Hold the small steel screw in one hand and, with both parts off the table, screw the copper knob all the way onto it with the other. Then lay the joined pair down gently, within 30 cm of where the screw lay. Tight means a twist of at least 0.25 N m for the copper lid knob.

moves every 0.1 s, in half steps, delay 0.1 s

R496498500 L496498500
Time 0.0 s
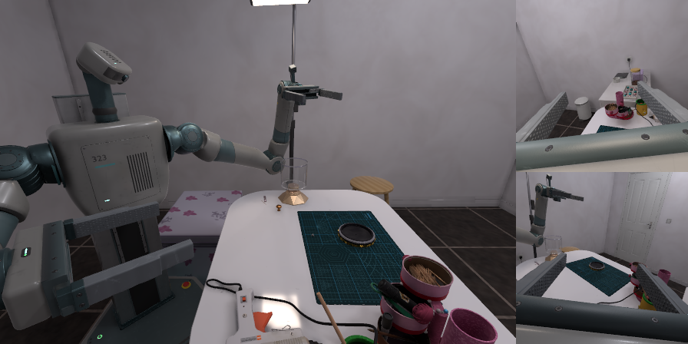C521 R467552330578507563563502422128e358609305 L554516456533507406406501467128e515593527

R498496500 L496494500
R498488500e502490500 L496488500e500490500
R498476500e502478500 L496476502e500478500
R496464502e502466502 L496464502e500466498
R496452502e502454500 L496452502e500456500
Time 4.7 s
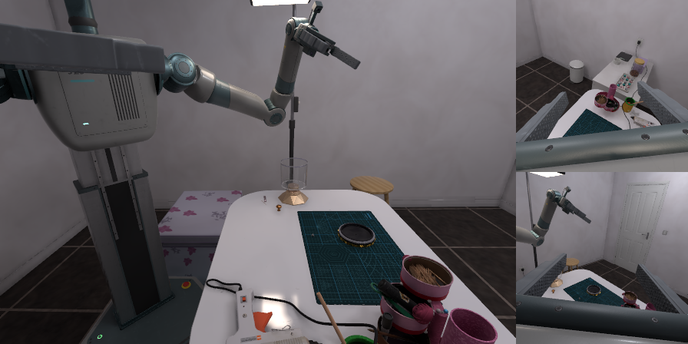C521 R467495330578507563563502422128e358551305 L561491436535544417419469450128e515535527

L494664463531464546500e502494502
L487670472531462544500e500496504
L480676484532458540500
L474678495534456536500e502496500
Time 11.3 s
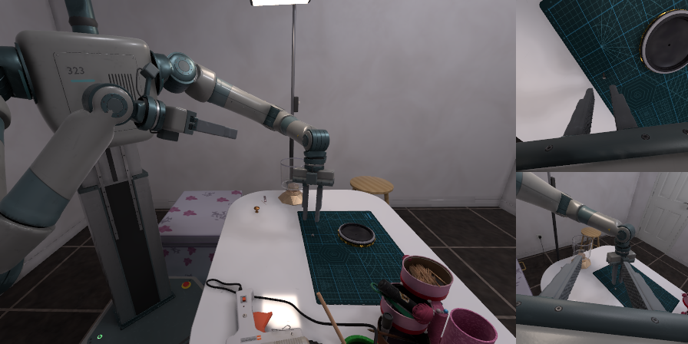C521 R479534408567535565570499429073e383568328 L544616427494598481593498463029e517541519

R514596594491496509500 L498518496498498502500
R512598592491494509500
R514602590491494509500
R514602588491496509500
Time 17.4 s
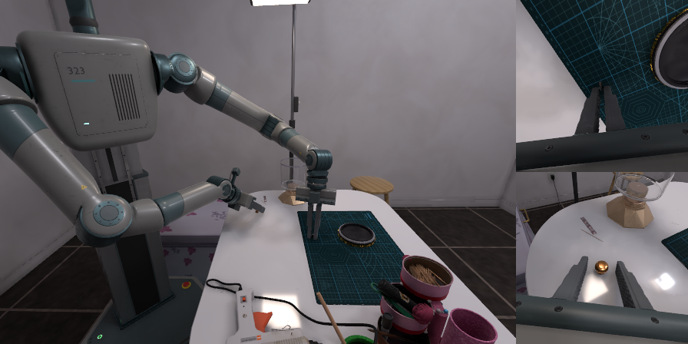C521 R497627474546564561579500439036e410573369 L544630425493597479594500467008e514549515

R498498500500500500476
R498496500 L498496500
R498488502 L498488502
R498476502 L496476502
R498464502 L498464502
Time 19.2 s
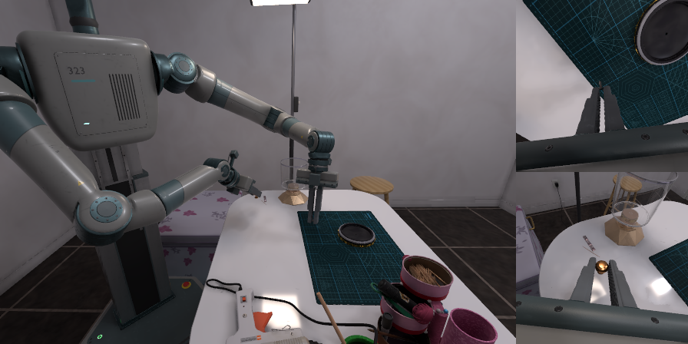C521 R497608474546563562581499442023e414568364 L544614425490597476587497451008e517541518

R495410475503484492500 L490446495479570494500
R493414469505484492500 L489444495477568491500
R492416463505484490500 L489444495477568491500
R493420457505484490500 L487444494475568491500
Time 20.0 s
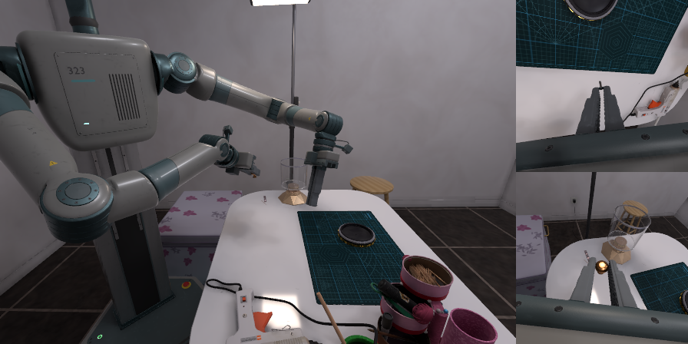C521 R496581462540556573590493457023e419551344 L541596423476591466526472408008e519532522

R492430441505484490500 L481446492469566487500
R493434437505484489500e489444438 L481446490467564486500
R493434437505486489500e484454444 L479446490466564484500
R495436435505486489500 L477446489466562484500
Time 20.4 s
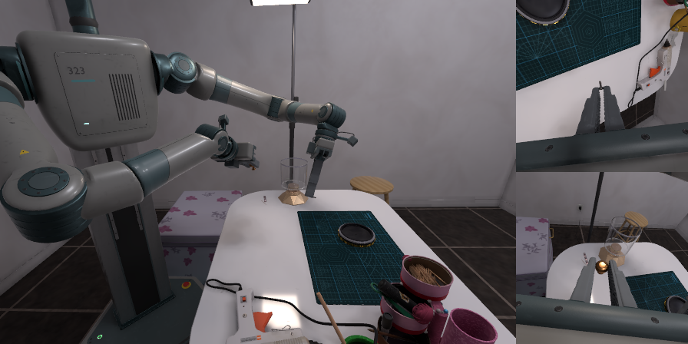C521 R495570452536552577593489464023e417542334 L538588421468586461488455411008e520530523

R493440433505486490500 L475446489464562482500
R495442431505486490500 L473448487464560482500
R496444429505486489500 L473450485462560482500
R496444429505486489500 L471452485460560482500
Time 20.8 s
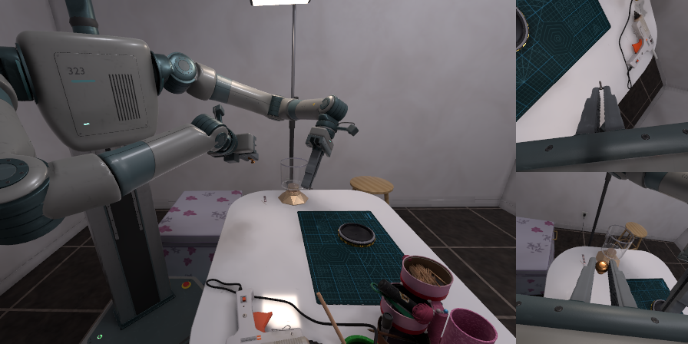C521 R494560440533548582594484471023e413537325 L535579419462581456454442433008e520530523

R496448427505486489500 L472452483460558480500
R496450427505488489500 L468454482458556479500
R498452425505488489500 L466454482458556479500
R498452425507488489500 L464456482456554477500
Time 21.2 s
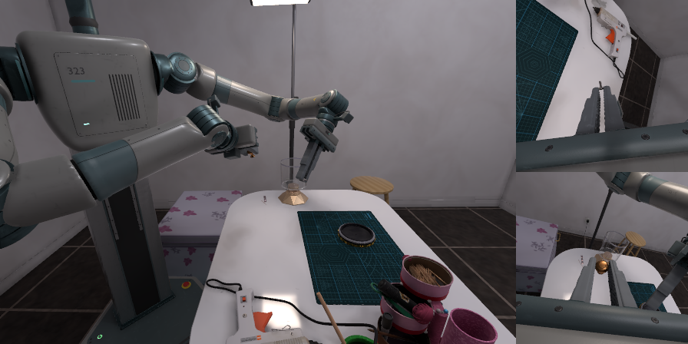C521 R495551428530543585595478478023e408536320 L531571416455576452429438467008e520531522

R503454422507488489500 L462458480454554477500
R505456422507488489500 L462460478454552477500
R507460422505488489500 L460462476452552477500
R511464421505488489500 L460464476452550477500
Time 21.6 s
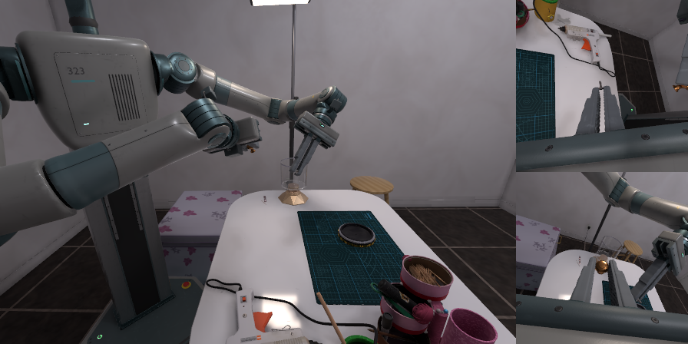C521 R495543415526538589595473484023e404537317 L525564413450569449417445507008e519534521

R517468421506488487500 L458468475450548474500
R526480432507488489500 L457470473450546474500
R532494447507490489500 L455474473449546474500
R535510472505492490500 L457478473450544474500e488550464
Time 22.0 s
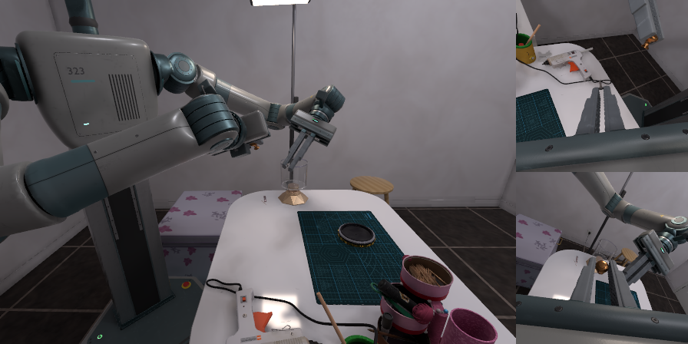C521 R498538402522533592594467489023e404536317 L519559408444562445417465544008e518539518

R533520494503494492500 L461482474452540477500
R525524507503496494500 L466486476460532480500
R517522512503496494500 L472490481469524485500
R509518509 L481494490481514490500
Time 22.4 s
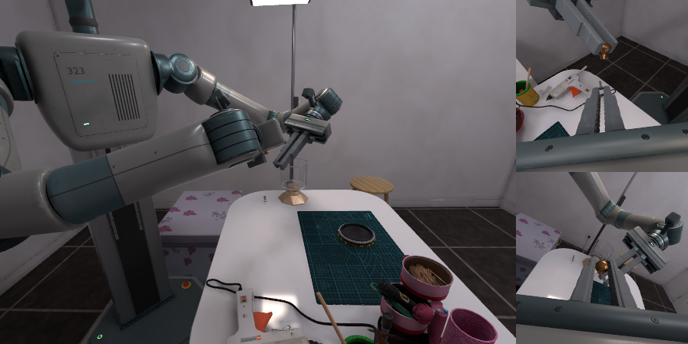C521 R504541399519529594593463493023e409537322 L512556404439555443428491569008e516547513

R505514509500498496500
hold
R500504504
hold
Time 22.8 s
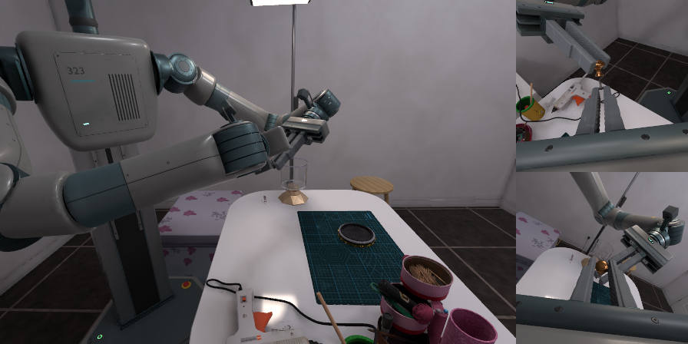C521 R506544400519528594592461494023e410539324 L510556402438553442432501574008e515549512

hold
hold
R500504502
R502510504
R504514504
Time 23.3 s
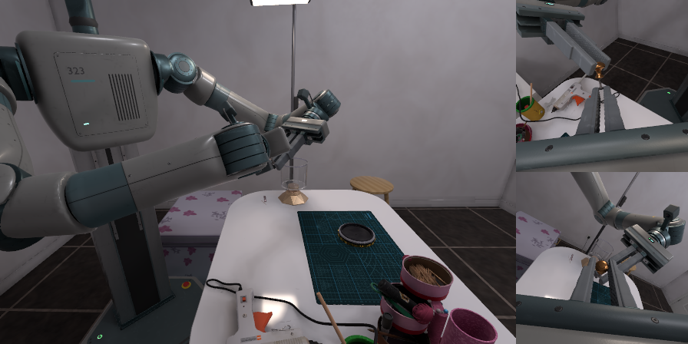C521 R507545400519528594592461494023e410539324 L510556402438553442432500574008e515549512

R502512504502502500500
R502506502508514505500
R500502502513528511500
R500500500516538516500 L494496497
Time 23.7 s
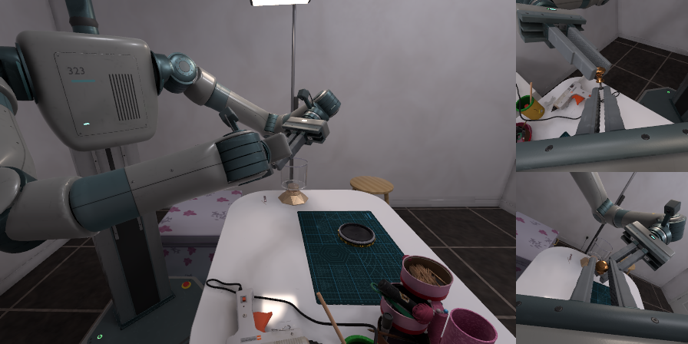C521 R508547401522526594592462489023e410541325 L511556403438553443432500573008e515549512

R498498500518542516500
R500498500518542516500
R500500500520544518500
R502500500520544518500
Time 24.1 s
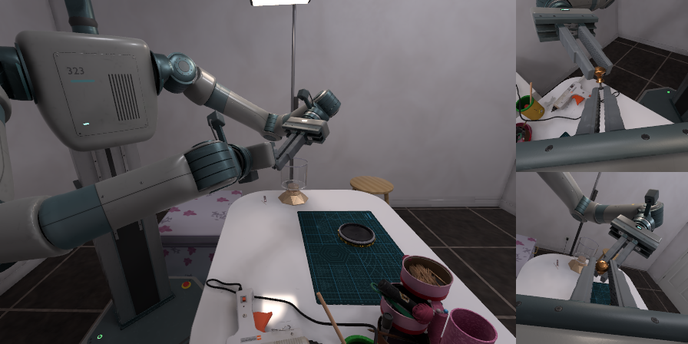C521 R508546401541520589590473464023e400548321 L511556402438553443432500574008e515549512

R502500500520544518500
R500500500520544518500e460488465
R498500498518540516500 L494494499
R496494498513528511500
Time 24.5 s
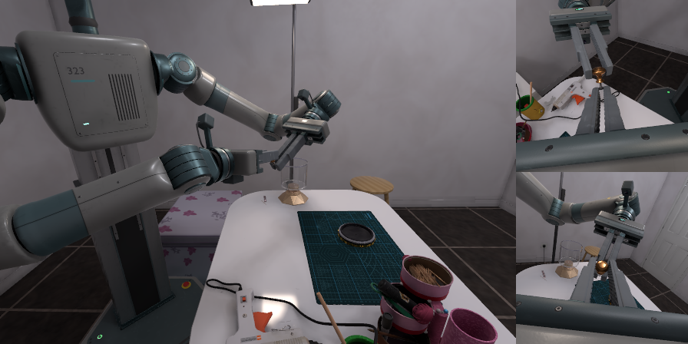C521 R508546401561515578579488440023e391550316 L511556402438553443432500574008e515549512

R492490495507514507500
hold
hold
hold
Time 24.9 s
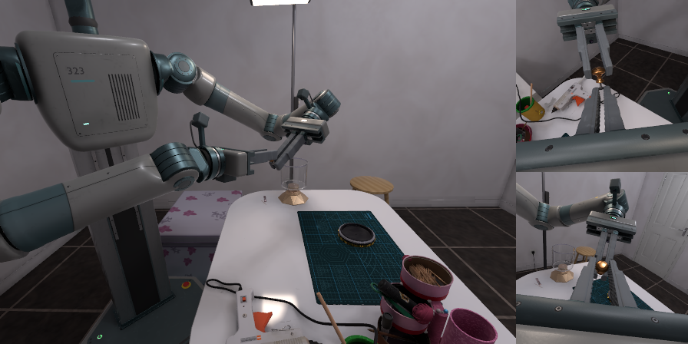C521 R508546400567514573574494433023e388546312 L510556402438553442432500573008e515549512

R494494499500500500512
hold
hold
hold
hold
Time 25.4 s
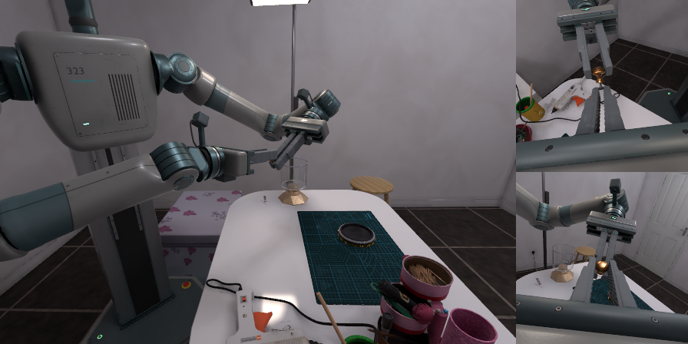C521 R508546400567515573574494433023e388545312 L510555402438552442432500574008e515549512

hold
R496498502498500502500
R498498502489502509500
R498500502480502518500
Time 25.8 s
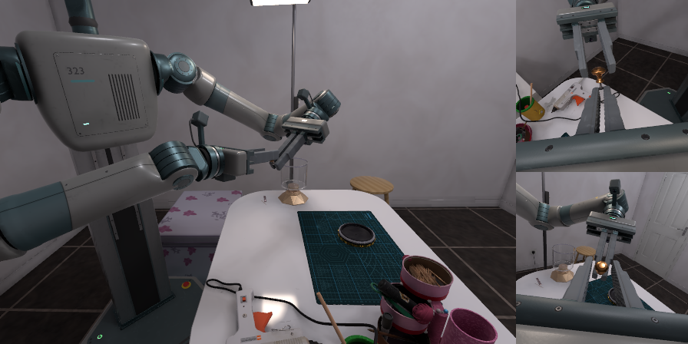C521 R508545400567515573574495433035e388545311 L510556402438553442432500574008e515549512

R498500502473502525500e546368463
R496502500469502529500
R496502500469502529500
R496502500467502529500
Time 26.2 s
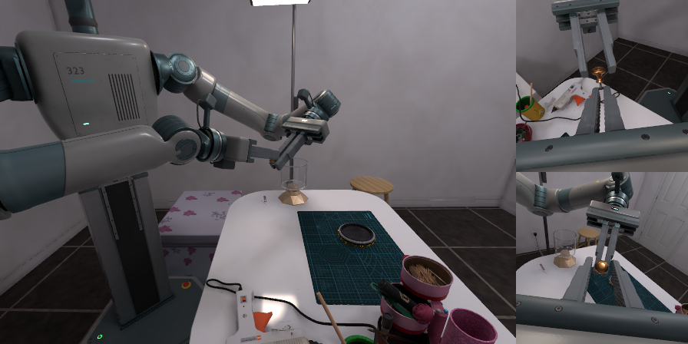C521 R508546400564535568574494433035e394527306 L511556402438553442432500574008e515549512

R496502500467504529500
R496500498467504529500
R496502500469504529500
R496502498469502529500
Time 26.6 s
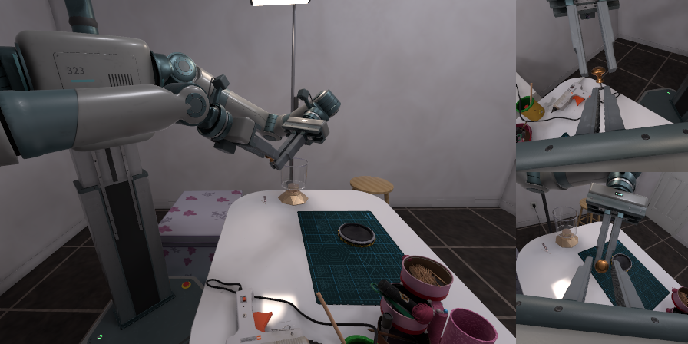C521 R508547400558557558574494433035e402510306 L510556402438553442432500574008e515549512

R496500500469502529500
R494500499467502529500
R494500499466504531500
R496500500467498525500
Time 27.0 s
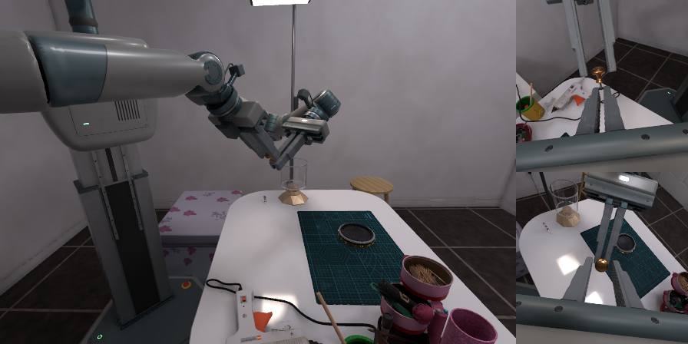C521 R508547400547575546574494433035e411496311 L511556402438553442432500574008e515549512

R496498500459468504500
R496498500454430479500
R496498500450400462500e507488509
R496498498449390454500
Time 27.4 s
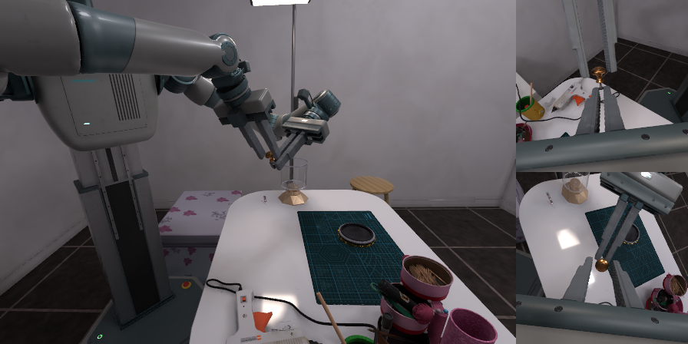C521 R508547400539585536586480454035e418486318 L511556403438553442432500574008e515549512

R496498500447386452500
R498496502447386452500
R498498502447386452500
R498498502449386452500
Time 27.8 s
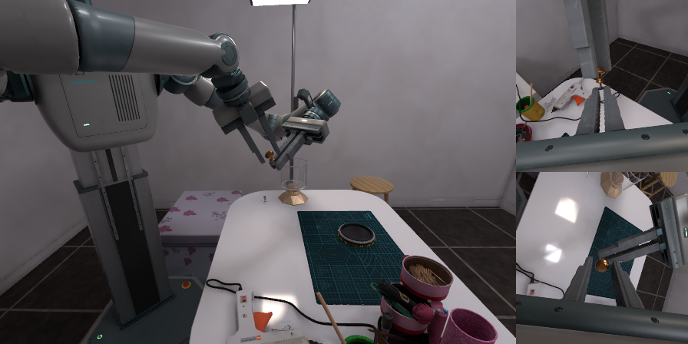C521 R508547400539585535584452523035e418485318 L510556402438553442432500574008e515549512

R496498500447386452500
R496498500447386454500
R496498500447386454500e502496502
R496498502447386454500
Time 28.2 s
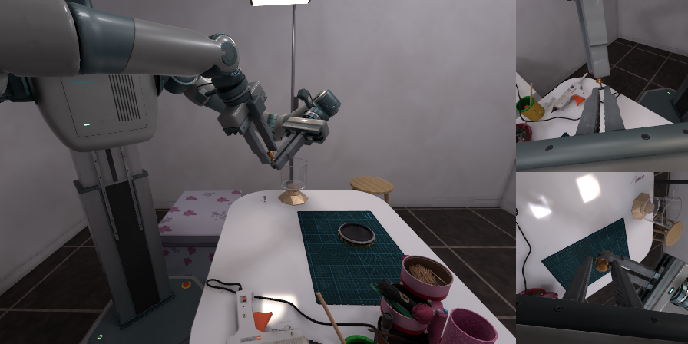C521 R508547400539585536534451580035e418486318 L510556402438553442432500574008e515549512

R496498502447386452500
R496498502451392454500
R498498500465422468500
hold
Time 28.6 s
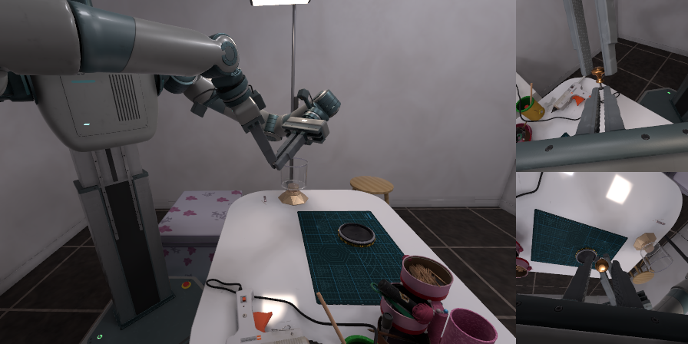C521 R508547400539585536466477591035e419485318 L511556402438553442432500574008e515549512

R498498500493486493500
R496498502498498498500
hold
hold
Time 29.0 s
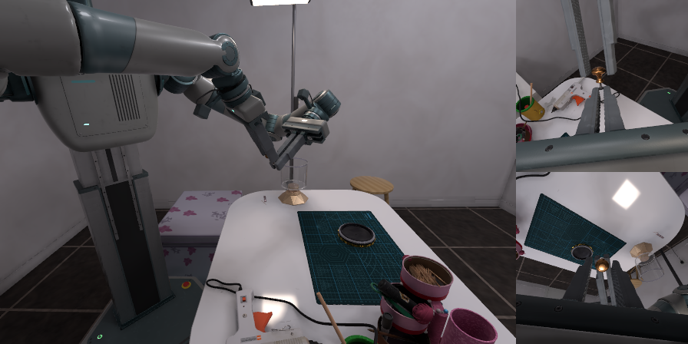C521 R508547400539585536455484588035e419486318 L511556402438553442432500574008e515549512

R496498500
R494500499
hold
R496498500504506502465
R496498500518540516500
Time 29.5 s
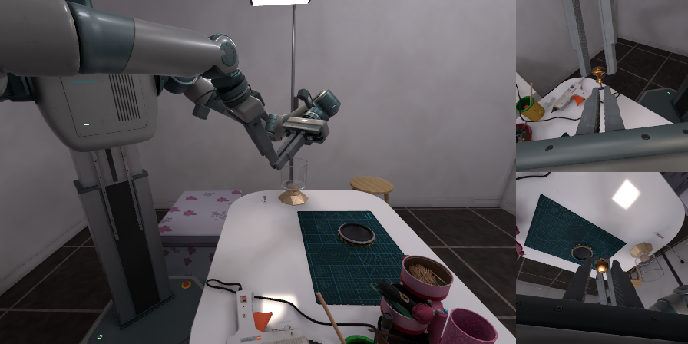C521 R507548400539585536455484588035e418486318 L510556402438553442432500574008e515549512

R498498500535578532500
R496498500550608544500e500498500
R496498500555618548500
R496498500557622550500
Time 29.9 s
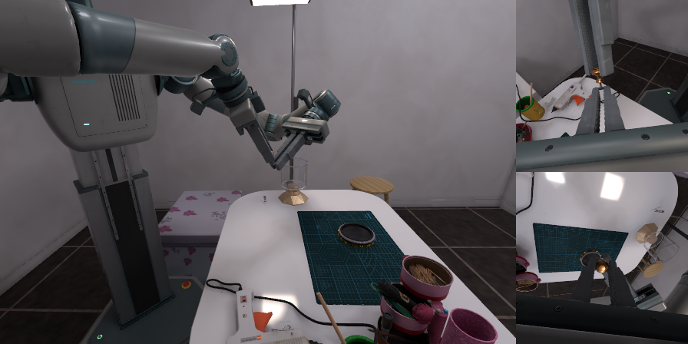C521 R508548400539585536500461592023e419486318 L511556402438553442432500573008e515549512

R496498500557622550500
R498498500557622550500
R498498500557622550500e500500500
R496498500557622550500
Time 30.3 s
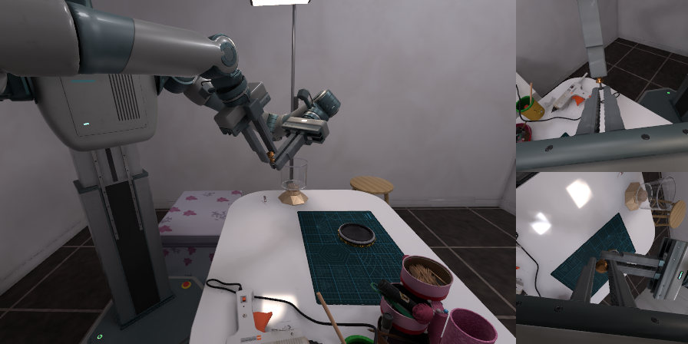C521 R508548400539585536568447551023e418486318 L510556402438553442432500573008e515549512

R496498500557622550500
R496498500557622552500
R496498500557622552500
R496498500557622550500
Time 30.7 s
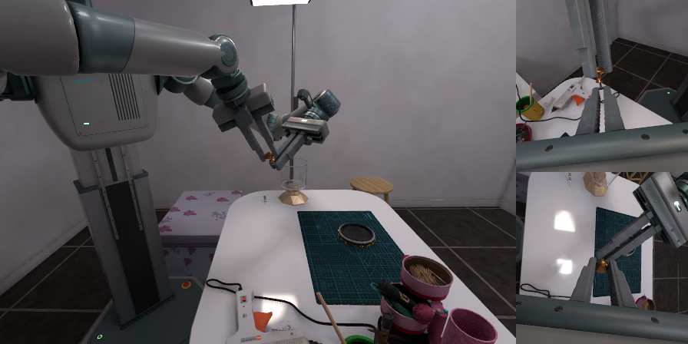C521 R508548400539585536592468476023e418485318 L510556402438553442432500573008e515549512

R496498502557622550500e502498502
R496498502557624550500
R496498502557622550500
R496496502557622550500
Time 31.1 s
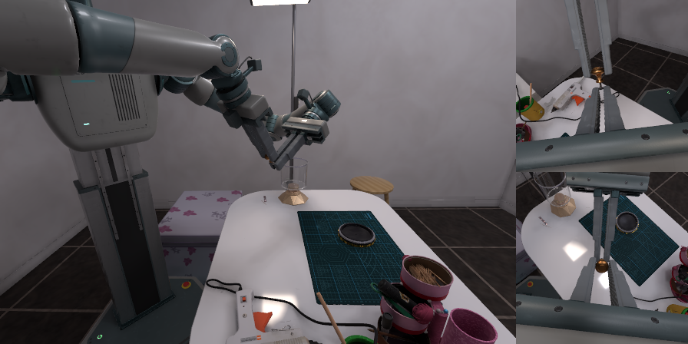C521 R508548400539585536555509417023e418485318 L510556402438553443432500574008e515549512

R496498502557622550500
R496498502557622550500
R496498502557622550500
R496498502557622550500e500500500
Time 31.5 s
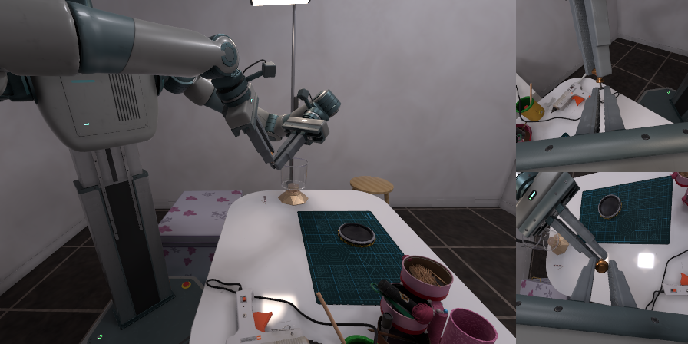C521 R508548400539585536483545412023e418486318 L510556402438553443433500574008e515549512

R496498502557624550500
R496498502557624550500
R496498502557622550500
R496498502557622550500
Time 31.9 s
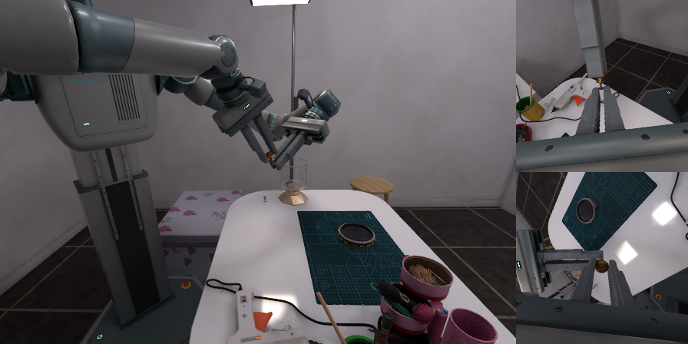C521 R508548400539585535421551466023e418485318 L510556402438553442432501574008e515549512

R496498502555616548500e502498502
R498498500538584534500
hold
R498496502507514507500
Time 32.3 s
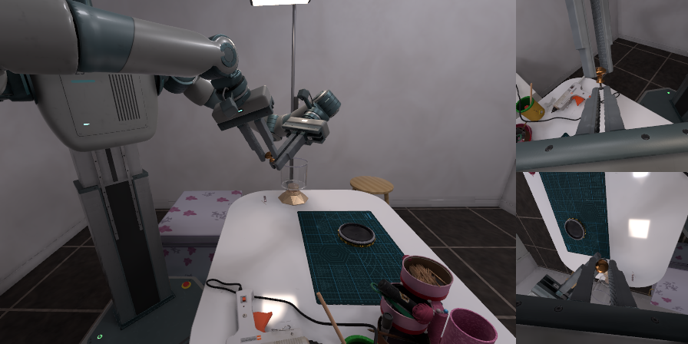C521 R508548400539585535409529530023e418485318 L511556402438553442432500574008e515549512

hold
hold
hold
R496498500482462482512
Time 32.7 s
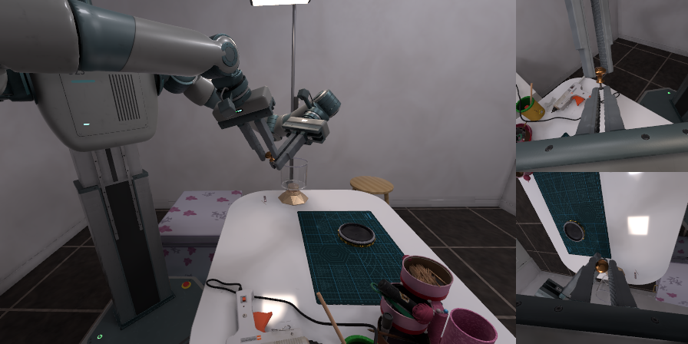C521 R508548400539585536410527533023e419485318 L511556402438553442432500574008e515549512

R496498500464422466500
R496498500449390454500
R496498500445380450500
R498498500443378450500
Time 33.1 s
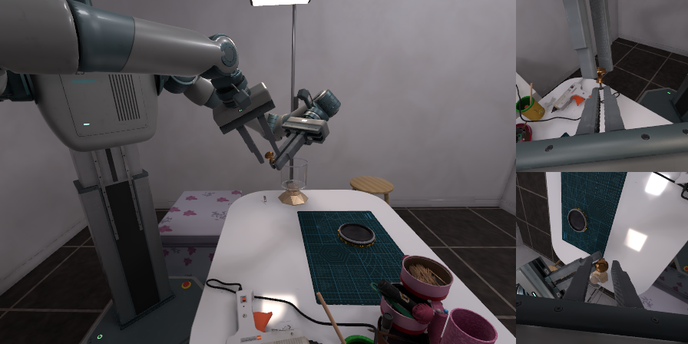C521 R507548400539585535412546487035e418485318 L510556402438553442432500573008e515549512

R496498500443378450500
R496498500443378450500
R496498502443378450500
R496498502443376450500e500500500
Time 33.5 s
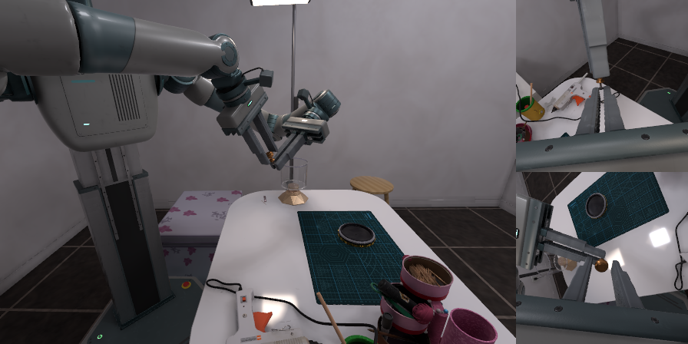C521 R507548400539585535461550423035e419485318 L510556402438553442432500574008e515549512

R498498500443376450500
R498498500443378450500
R498498500445378450500
R496498502445378450500
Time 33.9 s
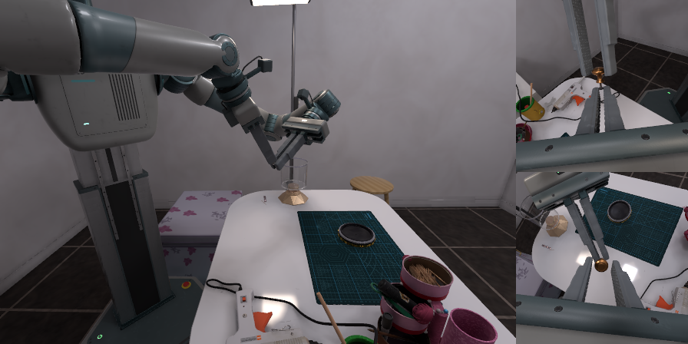C521 R508548400539585535536521409035e419485318 L510556402438553442432500574008e515549512

R496498500445376450500
R496498500443376448500e500500500
R496498500443378448500
R496498502443378448500
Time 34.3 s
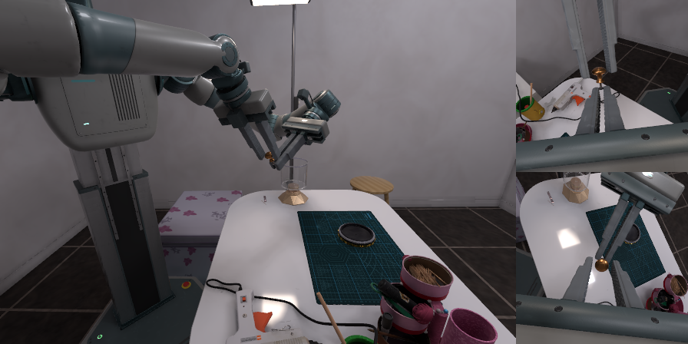C521 R508548400539585536587479456035e419486318 L511556402438553442432500574008e515549512

R496496502443378450500
R498496500443378450500
R498498500443378450500
R498498500443378450500
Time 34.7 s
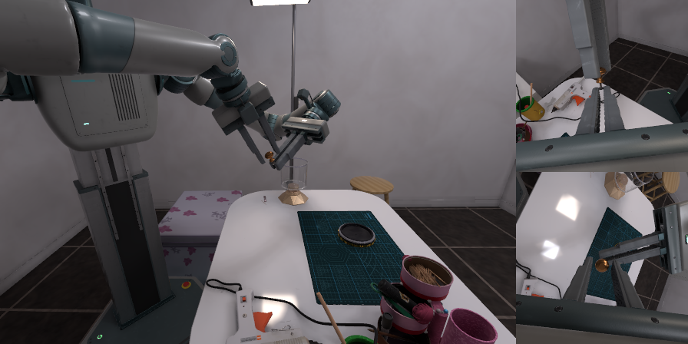C521 R508547400539585535581450531035e418485318 L510556402438553442432500574008e515549512

R496498500443378450500
R496498500443376450500
R496498502443376450500e502498502
R496498500443378450500
